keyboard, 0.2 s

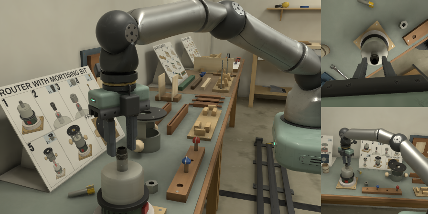R -77 250 557, 0 100 0, 77 0 63, 36. Camera 440, 0 29 96, 100 0 0

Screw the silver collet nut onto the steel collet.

> d1 r5 w4
